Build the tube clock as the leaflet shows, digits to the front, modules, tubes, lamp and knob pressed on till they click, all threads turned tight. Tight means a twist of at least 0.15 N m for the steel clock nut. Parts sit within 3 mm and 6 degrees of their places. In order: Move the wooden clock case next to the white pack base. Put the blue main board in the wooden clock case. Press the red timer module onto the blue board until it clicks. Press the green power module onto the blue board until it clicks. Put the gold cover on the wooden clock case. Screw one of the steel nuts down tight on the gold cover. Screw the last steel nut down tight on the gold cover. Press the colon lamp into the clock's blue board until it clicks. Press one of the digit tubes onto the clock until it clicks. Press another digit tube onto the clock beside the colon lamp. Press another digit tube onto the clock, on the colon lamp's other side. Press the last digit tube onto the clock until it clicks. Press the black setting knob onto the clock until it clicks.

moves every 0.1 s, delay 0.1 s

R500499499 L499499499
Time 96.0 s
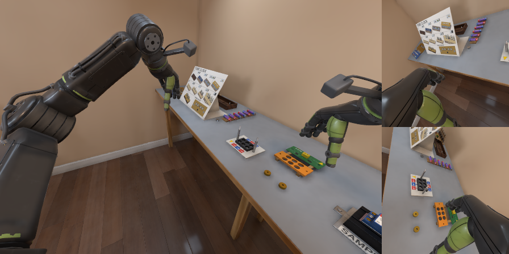C531 R582555320500600501520499598096t515488623i521606624m504606625r487607622l472604602e611501227 L484545370500600500480500402096t515512623i521394624m504394625r487393622l472396602e422536315

R500497499 L499497499
R499492499e500492500 L499491499e500493500
R499484499e500484500 L500484499e500485500
R499478499e500479500 L500478499e500479500
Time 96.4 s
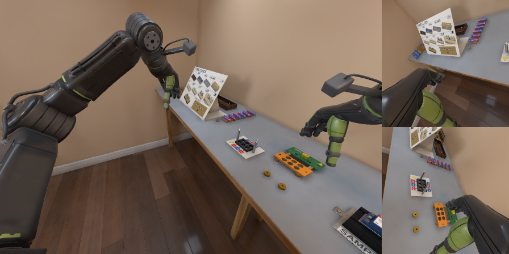C531 R582555320500600501520499598096t515488623i521606624m504606625r487607622l472604602e611502227 L484544370500600500480500402096t515512623i521394624m504394625r487393622l472396602e422537315

R500474499e500478499 L500474499e501477500
R500473499e499478499 L500473499e502476500
R499476499e499479500 L500476499e501478500
R499479499e500480500 L499479499e500480500
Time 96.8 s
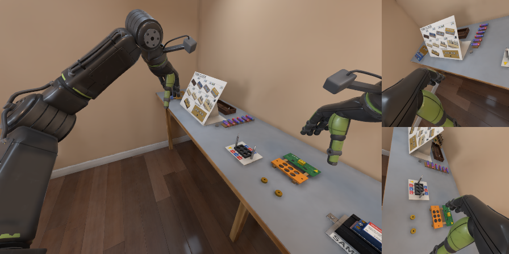C531 R582553320500600501521499598096t515488623i521606624m504606625r487607622l472604602e610501227 L484543370500600500480500402096t515512623i521394624m504394625r487393622l472396602e422536315

R500480499e500480500 L499480499e499481500
R500479499e500480500 L499480499e499481500
R499479499e500480500 L500479498e500480500
R499479499e500480501 L500479498e500480500
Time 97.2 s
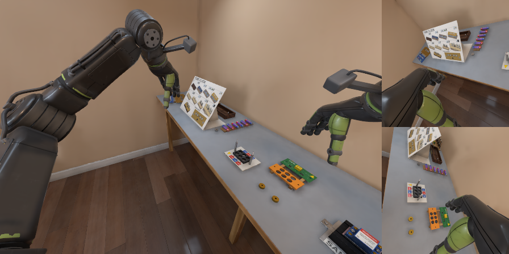C531 R582553320500600501520499598096t515488623i521606624m504606625r487607622l472604602e610501227 L484543370500600500480500402096t515512623i521394624m504394625r487393622l472396602e422536315

R500479499e500480501 L500479499e500480500
R500483499e501481501 L499483499e499482500
R500489499e501484501 L499489499e497487500
hold
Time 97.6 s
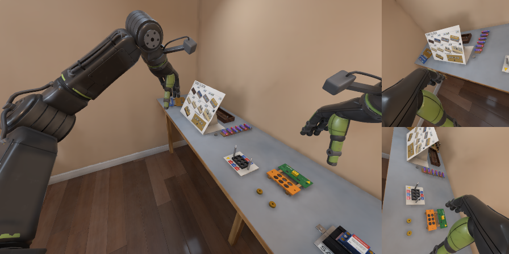C531 R582554320500600501520499598096t515488623i521606624m504606625r487607622l472604602e610501227 L484544370500600500480500402096t515512623i521394624m504394625r487393622l472396602e422536315

hold
hold
hold
hold
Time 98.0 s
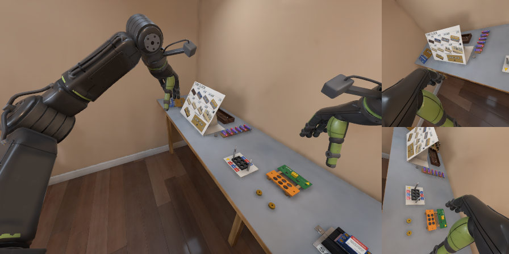C531 R582555320500600501520499598096t515488623i521606624m504606625r487607622l472604602e611501227 L484545370500600500480500402096t515512623i521394624m504394625r487393622l472396602e421536315

hold
R502498499501501500500
R508496498502503501500
R516494497503505502500
R524492496504507504500
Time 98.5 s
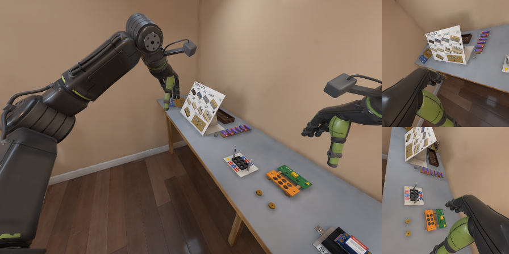C531 R584555320499600502523498597096t515488623i521606624m504606625r487607622l472604602e611501225 L484545370500600500480500402096t515512623i521394624m504394625r487393622l472396602e421536314

R531492495506509505500e510510481
R537492493507511506500e510512477
R541493491508513507500e513517476
R543495489508514509500e516522475
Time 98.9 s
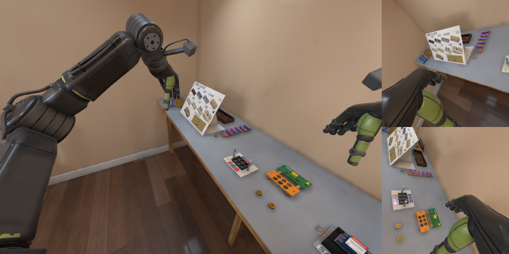C531 R597551319492599511536492593096t515488623i521606624m504606625r487607622l472604602e616506217 L484544370500600500480500402096t515512623i521394624m504394625r487393622l472396602e421535315

R544500488508514510500e516527475
R544506489509514511500e517532477
R541512490509513513500e517537479
R537517492508512514500e517541484
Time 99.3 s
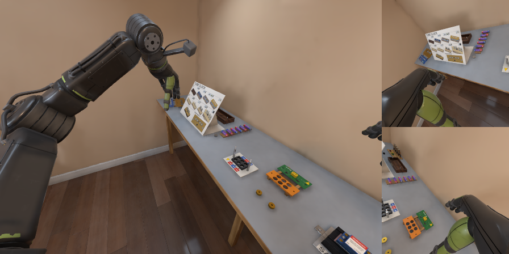C531 R616552315481594527556488582096t515488623i521606624m504606625r487607622l472604602e623518206 L484545370500600500480500402096t515512623i521394624m504394625r487393622l472396602e421536315

R530524496507511515500e516545490
R521529503507509516500e515547497
R510532510506506516500e514549504
R499533517505504515500e512547512
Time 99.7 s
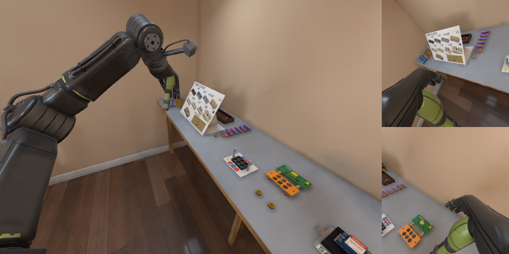C531 R629562315464584542571495571096t515488623i521606624m504606625r487607622l472604602e630538202 L484545370500600500480500402096t515512623i521394624m504394625r487393622l472396602e421536315

R488533525505501514500e510544520
R477530531504499513500e508543528
R467526535503497511500e505539535
R458521538503494509500e502528539
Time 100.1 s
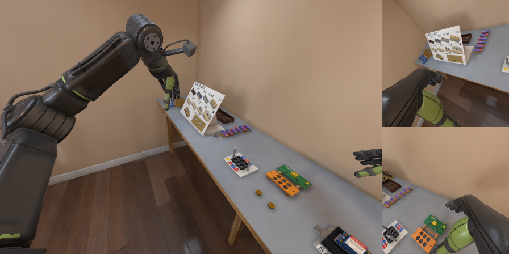C531 R625576326448570548572506569096t515488623i521606624m504606625r487607622l472604602e635559210 L484545370499600500480500402096t515512623i521394624m504394625r487393622l472396602e421536315

R450515539503492506500e499521543
R446509537502492504500e496517546
R443505534502491502500e494509545
R443501530502491500500e492501545
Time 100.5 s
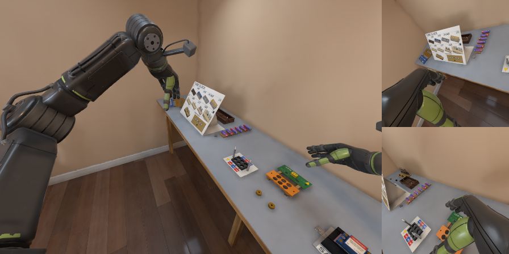C531 R604584343435562544563511577096t515488623i521606624m504606625r487607622l472604602e634569229 L484545370500600500480500402096t515512623i521394624m504394625r487393622l472396602e421536315

R444498526502491499500e491497541
R447497522502491497500e489493540
R452495518502492496500e489490535
R458495514502493495500e489489530
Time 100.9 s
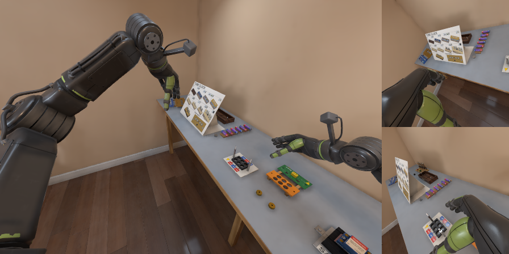C531 R579584355431563536551508585096t515488623i521606624m504606625r487607622l472604602e630568247 L484544369500600500480500402096t515512623i521394624m504394625r487393622l472396602e421535314

R463495510502494495500e489490526
R469495507502495496500e490492521
R476496505502496497500e492492516
R483497503501497497500e493492513
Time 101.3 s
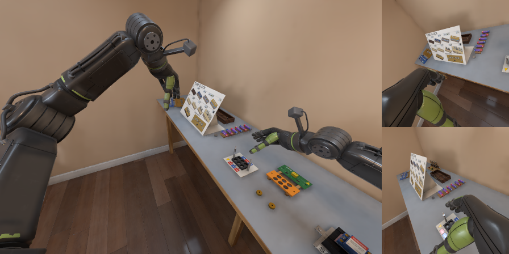C531 R563583360432567531543502590096t515488623i521606624m504606625r487607622l472604602e626564259 L484545369500600500480500402096t515512623i521394624m504394625r487393622l472396602e421535314

R490498501e495496509
R496498500e497498505
hold
R500498499501500500500
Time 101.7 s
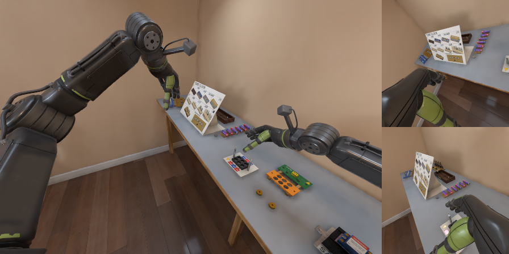C531 R558582361433568529541501591096t515488623i521606624m504606625r487607622l472604602e624561262 L484544369500600500480500402096t515512623i521394624m504394625r487393622l472396602e421535314

hold
hold
Lm500502500
Li498500500m500519499r500511501l500502501
Li496500500m500544485r500542494l502524507
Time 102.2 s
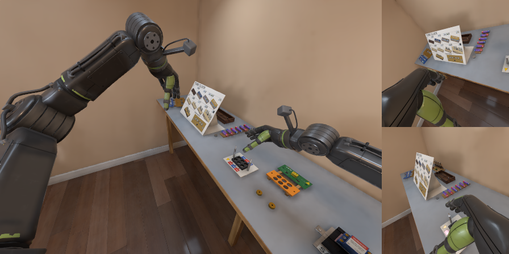C531 R558582361433568530541500591096t515488623i521606624m504606625r487607622l472604602e624561262 L484544369500600500480500402096t515512623i521394624m504394625r487393622l472396602e421535314

Li495500500m501556462r502564467l506554496
Lm502543456r503553448l507562468
Li498500500m502520467r502525452l504540454
Lm501505486l502513464
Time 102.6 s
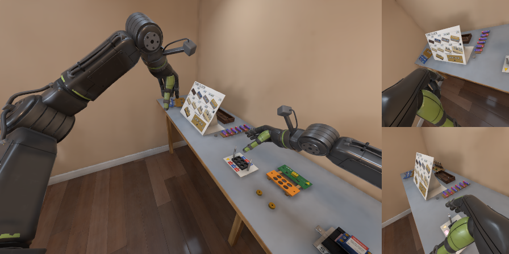C531 R558582361433568530541500591096t515488623i521606624m504606625r487607622l472604602e624561262 L484544369500600500480500402074t515512623i516395624m505452592r489456593l477448599e421535314

Lm501501493
Lm500500495r500500498
Rt500499499i500502499 Lr500500499l501500498
Rt500492497i500509496m500505498r500502499
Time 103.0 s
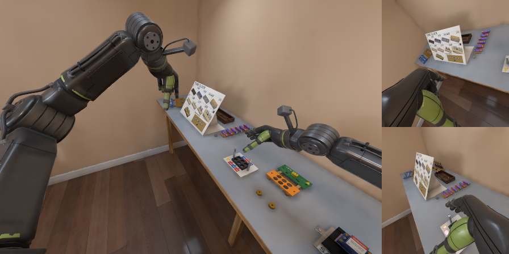C531 R558582361433568530541500591096t515488623i521606624m504606625r487607622l472604602e624561262 L484544369500600500480500402072t515512623i516395624m506457576r490460567l479461563e421535314

Rt500484491i500518489m500514492r500510495l499505497 Ll500500498
Rt500479486i500523484m500520486r500516490l499510493 Ll500500498
Rt498483486i500518486m500515488r500517488l498517485
Rt500490490i500509491m500512490l499513488 Ll500500498
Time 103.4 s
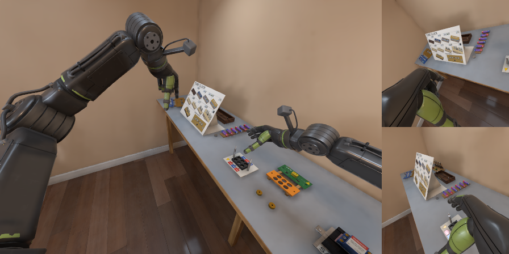C531 R558582361433568530541500591096t515474616i521620616m504618618r487615617l471609599e624561262 L484544369500600500480500402072t515512623i516395624m506457574r490460566l479461561e421535314

Rr500509492
Rr500506495l500505495
Rr500504496l499505495
Rl499505494 B501501499
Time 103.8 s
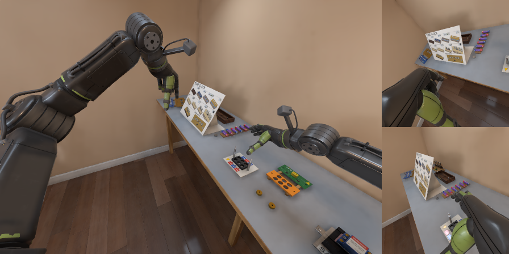C531 R558582361433568530541500591096t515464606i521629607m504630609r487629606l470621589e624561262 L484544369500600500480500402072t515512623i516395624m506457574r490460566l478461560e421535314

B504505497
B508510493
B512515489
B516520486
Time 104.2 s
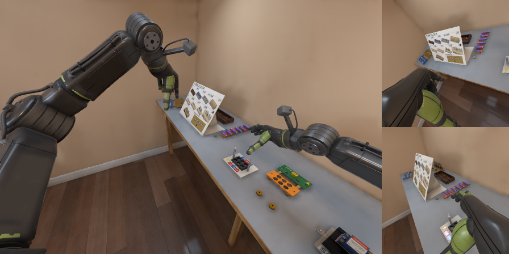C531 R558582361433568530541500591096t515464606i521629607m504630608r487631604l469625583e623561263 L484544370499600500480500402072t515512623i516395624m506457574r490460566l478461560e421535315

B520525483
B523529479
B526533476
B530536474
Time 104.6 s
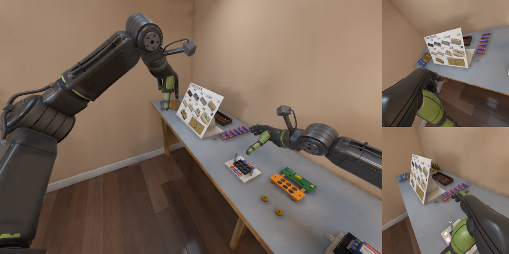C531 R558582361433568530541500591096t515464606i521629607m504630608r487631604l469625583e624561262 L484544370500600500480500402072t515512623i516395624m506457574r490460566l478461560e421535315

B533540471
B536543468
B538546466
B540549465
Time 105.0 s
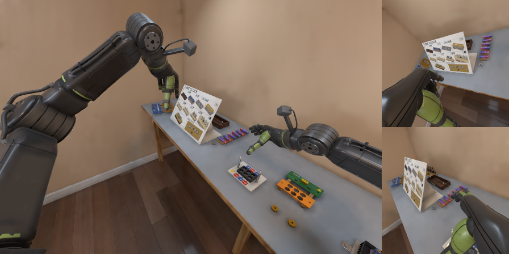C531 R558582361433568530541500591096t515464606i521629607m504630608r487631604l469625583e624561262 L484544370499600500480500402072t515512623i516395624m506457574r490460566l478461560e421535315

B542551463
B544552462
B545554461
B546555460
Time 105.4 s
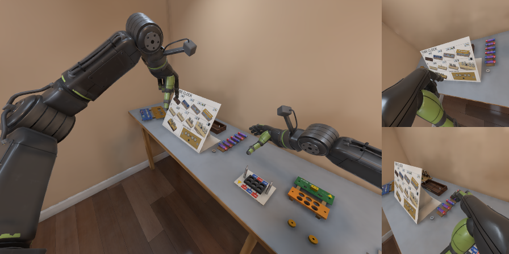C531 R558582361433568530541500591096t515464606i521629607m504630608r487631604l469625583e624561262 L484544370500600500480500402072t515512623i516395624m506457574r490460566l478461560e422535315

B546555459
B546555460
B546555460
B546554461
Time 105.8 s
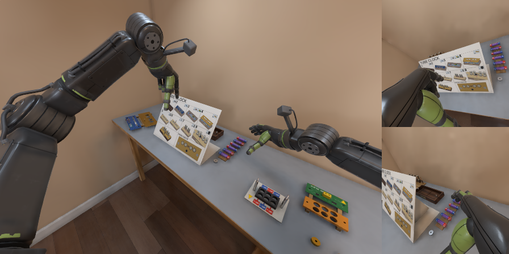C531 R558582361433568530541500591096t515464606i521629607m504630608r487631604l469625583e624561262 L484544370500600500480500402072t515512623i516395624m506457574r490460566l478461560e422535314

B545553461
B543551463
B541549464
B539547465
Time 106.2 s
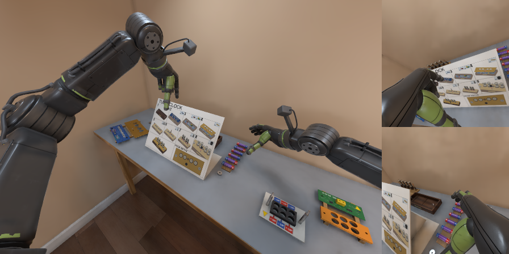C531 R558582361433568530541500591096t515464606i521629607m504630608r487631604l469625583e625561261 L484544369500600500480500402072t515512623i516395624m506457574r490460566l478461560e422535314

B536545467
B534542470
B531538473
B528534475
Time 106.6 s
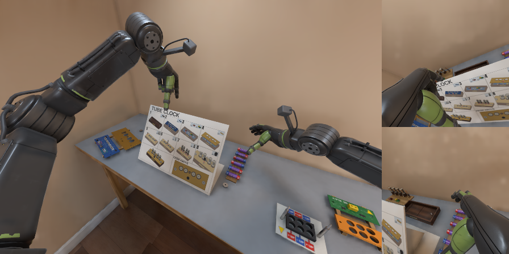C531 R558582361433568530541500591096t515464606i521629607m504630608r487631604l469625583e625561261 L484544369500600500480500402072t515512623i516395624m506457574r490460566l478461560e422535314

B525530478
B521526481
B517522484
B513517488
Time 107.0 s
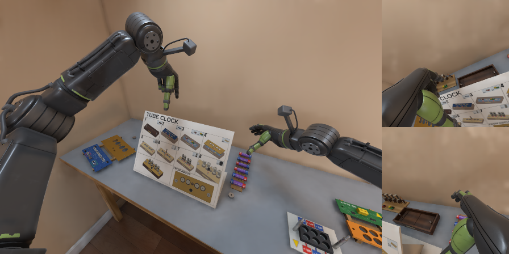C531 R558582361433568530541500591096t515464606i521629607m504630608r487631604l469625583e625561261 L484544369500600500480500402072t515512623i516395624m506457574r490460566l478461560e422535314

B510512492
B506508495
hold
hold
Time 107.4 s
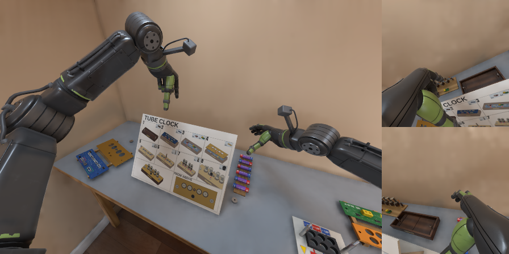C531 R558582361433568530541500591096t515464606i521629607m504630608r487631604l469625583e625561261 L484544369500600500480500402072t515512623i516395624m506457574r490460566l478461560e422535314

hold
hold
hold
hold
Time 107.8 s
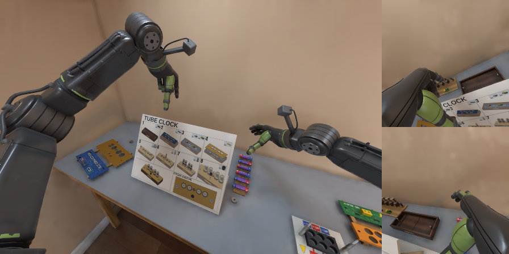C531 R558582361433568530541500591096t515464606i521629607m504630608r487631604l469625583e624561262 L484544369500600500480500402072t515512623i516395624m506457574r490460566l478461560e421535315

hold
hold
R498500500t500501501i500499501m500498501r500499501l500499502 L498500497500501500500t500499500i500501500
R493509508t500508508i500488510m500488510r500488510l503490511 L487504492501504501500t500488501i500511501
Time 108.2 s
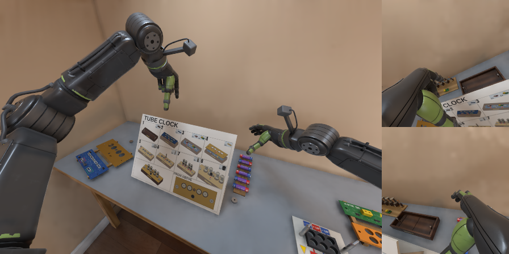C531 R558582361433568530541500591096t515464606i521629607m504630608r487631604l469625583e624561262 L484544369500600500480500402072t515512623i516395624m506457574r490460566l478461560e421535314

R485520517t500512510m500488510 L474510487502508502500
R479529523i500488509m500488509r500488509l502490510 L463515482502512503500t500485501i500515501
R476533527t500509506r500495504 L457518478502514504500t500487500i500514500
R475534528i500496503m500496503r500496503l500496503 L455518476502515504500t500486500i499514500
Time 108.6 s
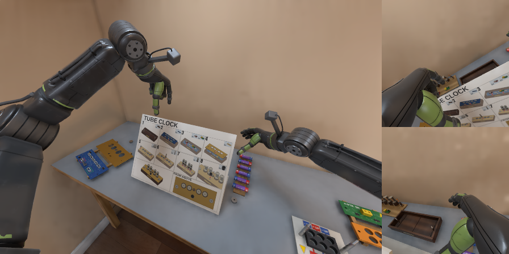C531 R552590368433568530541500591096t515474615i521618617m504619618r487619614l472616594e619565269 L474549365497600503468501405054t515500624i516407625m506457574r490460566l478461560e410541310

R476534528501500500500t500504502e472517526 L455518475502515504500t500487500i500512500
R477534528t500507503i500493503m500496501e470517524 L456519475503515504500t500493500i500506500
R479532526501501500500t500494496i500499500m500499500e468515524 L457519476503515504500t502474495i503526495m500500498r500500498l501499498
R483526521t500498499e472512519 L457518476502514505500t500498500i500503500m500500501r501500500l501500500
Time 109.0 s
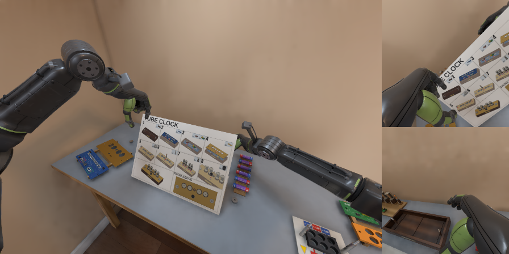C531 R542605381433568529540500592096t515481619i521613620m504614621r487615617l472612597e607573280 L454558354491599508448503415031t515485624i515422625m506457574r490460566l478461560e391550296

R488518516t500513503i500494502m500496501 L456518476502514505500t499501500i499500500m500500501
R494509508t501537508i499481505m500489502 L457518476502515504500t499509502i498489502m500500501r500500501
Rt500499500i500502500m500501500 L458518476502515504500
Rt500505501i500499500m500499500 L458517477502515504500
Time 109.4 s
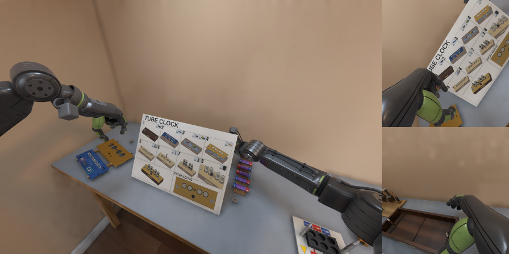C531 R536615388433568530541500591096t515492622i521605622m504609622r487615617l472612597e599577286 L435566344487598514430501429024t515481624i515427625m506457574r491460566l479461559e377555275

Rt500479494i501513496m500508498 L461516478502514504500
R501499499t500489496m500504499 L469513483502511503500
L478509488501507503500
Ri500502499 L489504494501504502500
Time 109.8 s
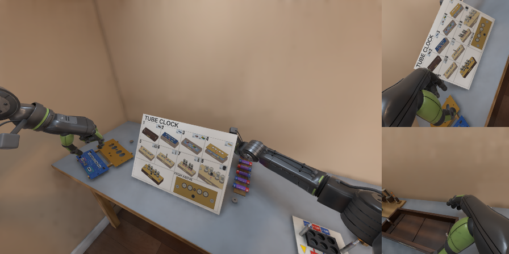C531 R536614389433568530541500591096t515484620i521612620m504613621r487615617l472612597e599577286 L418574336486597520417500444025t515481624i515425625m506457574r490460566l479461559e371556255

L498501497
hold
hold
hold
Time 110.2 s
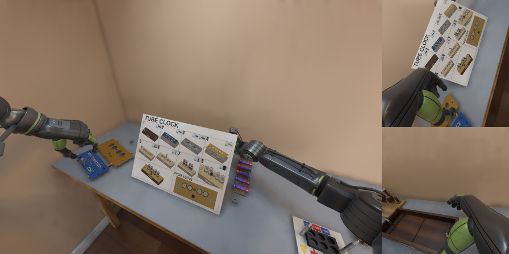C531 R536615388433568530541500591096t515480619i521614619m504614621r487615617l472612597e598577286 L415575334485596522415499447025t515481624i515425625m506457574r490460566l479461559e371556251

hold
R501498499 L501497498
R502497498
hold
hold
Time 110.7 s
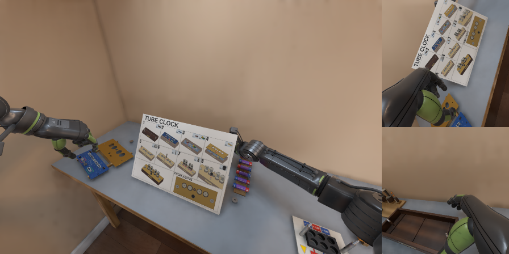C531 R537614388433568530541500591096t515480619i521614619m504614621r487615617l472612597e599577286 L415575334485596522415499447025t515481624i515425625m506457574r490460566l479461559e371556251

hold
R491509503501500500500
R483519507
R481519508
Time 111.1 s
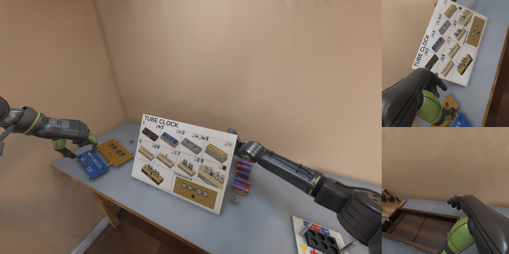C531 R534617389433568531541499591096t515480619i521614619m504614621r487615617l472612597e597578287 L415575334485596522415498447025t515481624i515425625m506457574r490460566l479461559e371556252

R485514507
R487512505 L501498498
R489512504
R493507502l500499501
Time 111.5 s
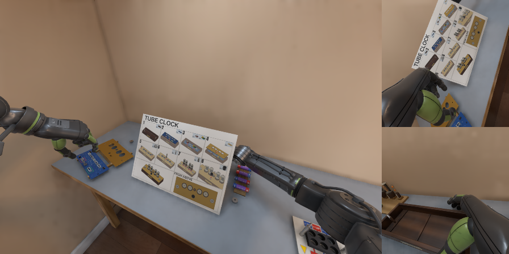C531 R527624393433568531541499591096t515480619i521614619m504614621r487615617l472612596e589583289 L415575334485596522415498447025t515481624i515425625m506457574r490460566l479461559e371556251

Rl501498502
hold
Rt500505503i500496503m500495503r500495503l500499501
Rl500501500
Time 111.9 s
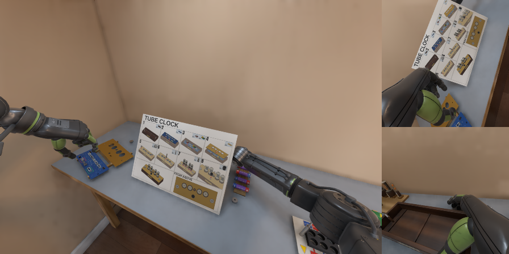C531 R526625393433568531541499591096t515480619i521614619m504614621r487615617l472612597e586584290 L415575334485596522415499447025t515481624i515425625m506457574r490460566l479461559e371556251

Rt500504502i500494503m500495503r500495503
R500499499t500499499i500492503m500495502r500495503
Rt499499499m500495502r500495502
Rm500495501r500495501
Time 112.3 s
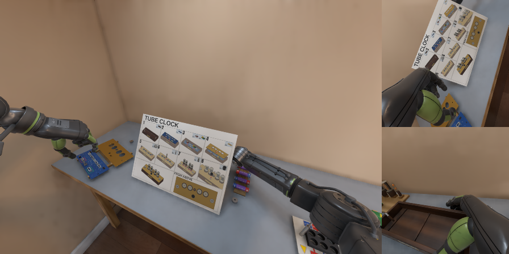C531 R526625393433568531541499591096t516481620i521606624m504608624r487608621l472612597e586584290 L415575334485596522415499447025t515481624i515425625m506457574r490460566l479461559e371556252

Ri500499501m500496501r500495500
Ri500492501m500495500r500495500
Rm500495500r500495500
Rm500495500r500495500
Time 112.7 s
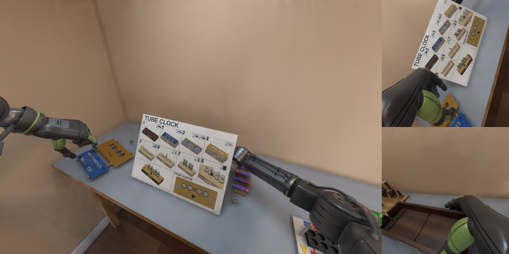C531 R526625393433568531541499591096t515480619i521600626m504602625r488602621l472611597e586584290 L415575334485596521415499447025t515481624i515425625m506457574r490460566l479461559e371556252

Ri500496500m500495500r500495500
Ri500495500m500495500r500495500
Ri500499500m500495500r500495500
Rm500495500r500495500
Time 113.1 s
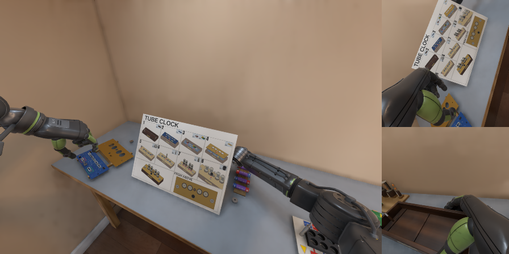C531 R526626393433568531541499591096t515480619i521595625m504595625r488596621l472611597e586584290 L415575334485596521415499447025t515481624i515425625m506457574r490460566l479461559e371556251

Ri500501500m500495500r500495500
Rt500509503i500495501m500498500r500495500l500494505
Rt500524506i500486501m500495500r500497500l500493505
Rt500539506i499479500m500491499r500495500l500493504
Rt499541504i499477499m500488499r500493500l500497502
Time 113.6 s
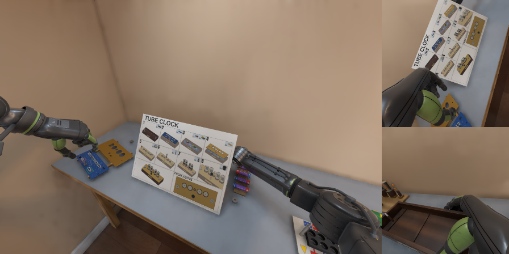C531 R526625393433568531541499591096t516482620i521594626m504594625r488593621l472607601e586584290 L415575334485596522415499447025t515481624i515425625m506457574r490460566l479461559e371556252

Ri499476500m500487499l500499501
Rt497538503i500474500m501485499l500502499
Rt495537503r501491501l501498501
Ri500473500l502497502
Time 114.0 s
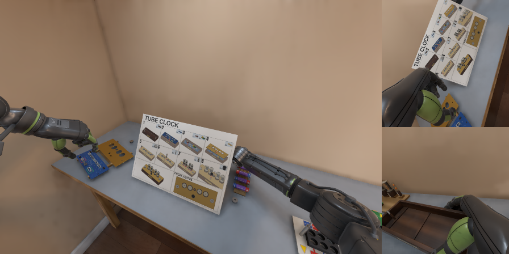C531 R526625393433568531541499591095t519485622i521596625m504595625r487594621l471607600e587584290 L415575334485596522415499447025t515481624i515425625m506457574r490460566l479461559e371556252

R501499499
R504495498t493537502r501491501l501500500
R508491498
R510489498t491536502r500492501l502498501
